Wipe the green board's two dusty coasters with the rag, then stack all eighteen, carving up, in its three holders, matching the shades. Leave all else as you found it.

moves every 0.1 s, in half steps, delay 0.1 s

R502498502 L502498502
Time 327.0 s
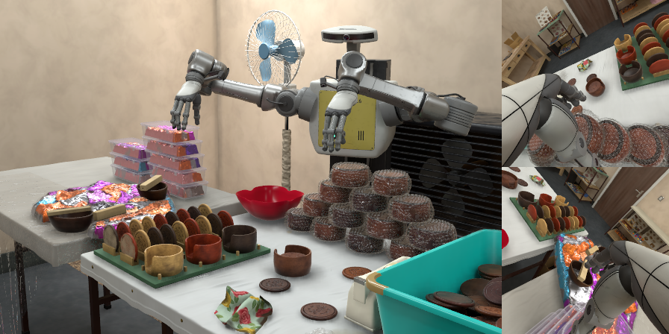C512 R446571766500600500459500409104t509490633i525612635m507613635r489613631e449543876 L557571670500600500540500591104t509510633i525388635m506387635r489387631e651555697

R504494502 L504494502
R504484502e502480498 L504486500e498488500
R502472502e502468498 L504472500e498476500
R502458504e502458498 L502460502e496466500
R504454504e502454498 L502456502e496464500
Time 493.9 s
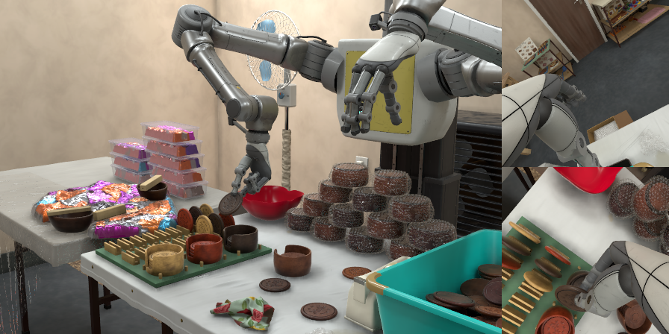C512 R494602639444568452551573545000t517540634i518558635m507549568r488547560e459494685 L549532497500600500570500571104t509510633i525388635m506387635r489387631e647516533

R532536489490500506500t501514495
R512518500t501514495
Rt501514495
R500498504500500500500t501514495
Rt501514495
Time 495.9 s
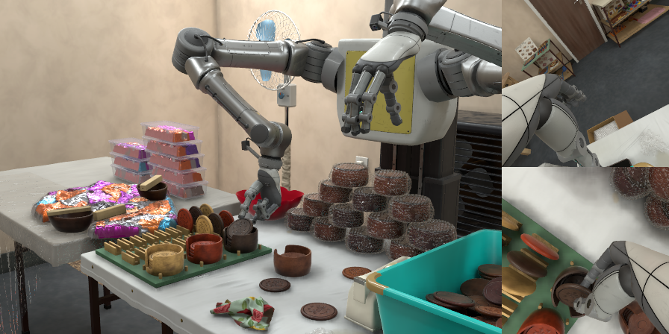C512 R496616636442564450549577542008t516533634i517567636m507547574r489546565e459508676 L549532497500600500570500571104t509510633i525388635m506387635r489387631e648516533

Rt500501500i500499500m499500506
Rr500498504
Rr500499502
Rm500500501
R506492508504500496500m500500501
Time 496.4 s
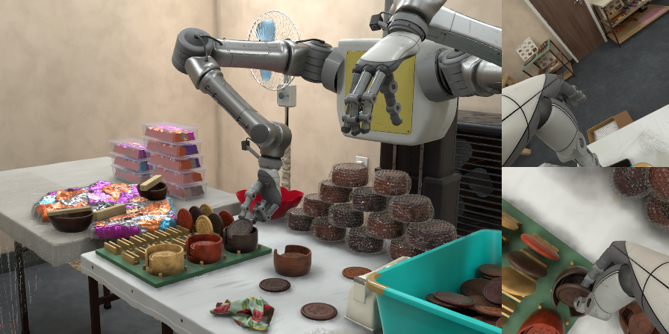C512 R496616636442564450549577542006t516535634i517567636m507547579r489543571e459508676 L549532497500600500570500571104t509510633i525388635m506387635r489387631e648516533

R518480518510500490500
R514466526516500484500e498456520
R494452524520500478500
R472454519524502474500
R456470511523502472500
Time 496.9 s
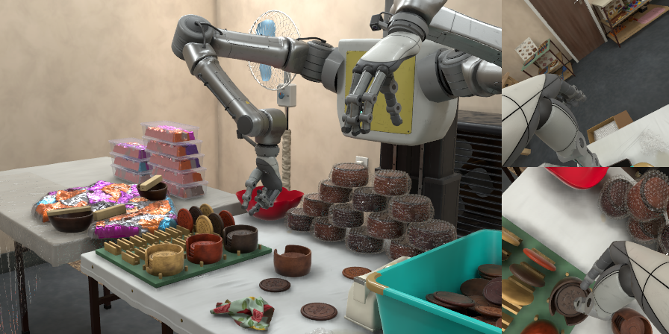C512 R496608641454580461560560553006t516534634i517567636m507547580r489543571e458496685 L549532497500600500570500571104t509510633i525388635m506387635r489387631e648516533

R444488509523500470500
R438496507523500472500
R436500507523500472500
R436500507523500472500
R438502509523502472500
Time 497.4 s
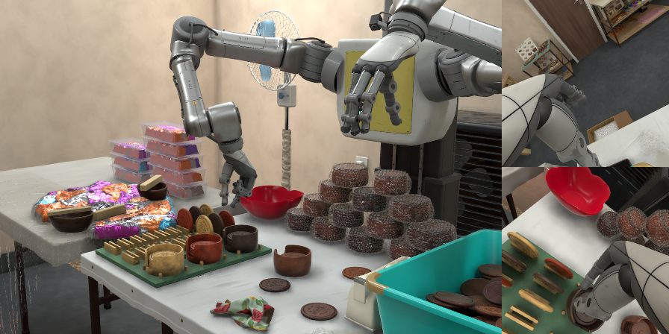C512 R481607644478596481572529563006t516534634i517567636m507547580r489543571e455501698 L549532497500600500570500571104t509510633i525388635m506387635r489387631e648516533

R438502509524502474500
R442508507522500476500
R448520507520500480500
R464522505514500486500
R484512504506500494500
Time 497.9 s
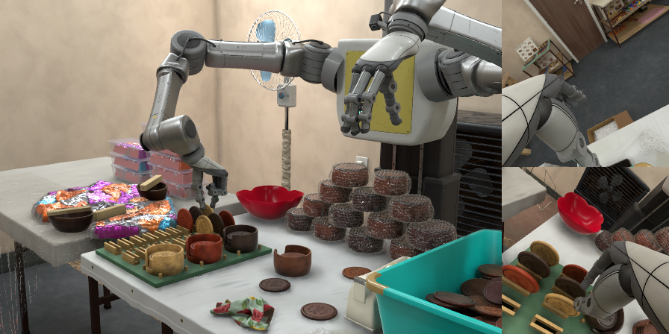C512 R468610646500600500576501565006t516534634i517567636m507547580r489543571e454511695 L549532497500600500570500571104t509510633i525388635m506387635r489387631e648516533

hold
hold
hold
R500516502t500504500i500496500
R500532502t501505500i501495500
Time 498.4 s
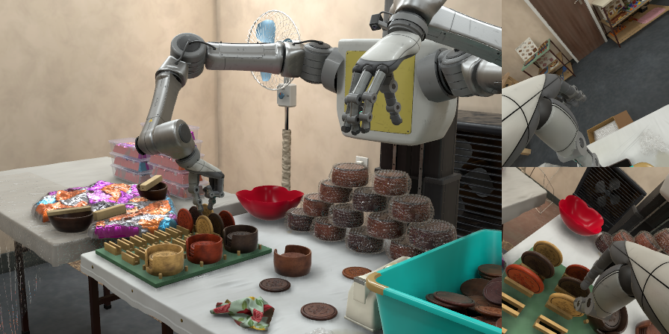C512 R468612646500600500576500565005t516535634i517566636m507547580r489543571e454512694 L549532497500600500570500571104t509510633i525388635m506387635r489387631e648516533

R500536502t501505500i501495500
R502528502t501505500i501495500
R502514502t500500499i500495500
Rt500499500i500495500
Rt500505499i500496499
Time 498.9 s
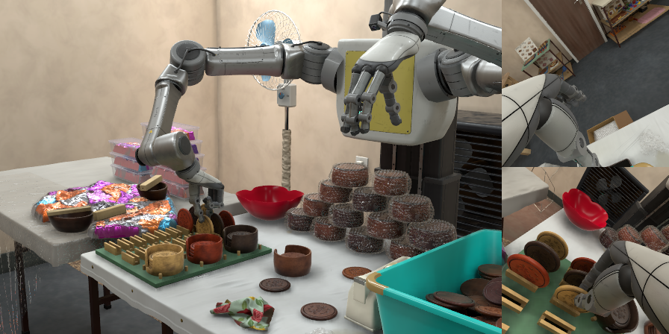C512 R468618646500600500576500565000t516538634i517559636m507547580r489543571e454516693 L549532497500600500570500571104t509510633i525388635m506387635r489387631e648516533

Rt501512497i501492496m500500498r500500498
R500498502t502518494i502488494m500500496r500500497
R502488502t502517494i503487494r500500497
R502474502t501516495m500500497r500500497e502480494
R502452502t501515495i502486495m500500497r500500497e502466498
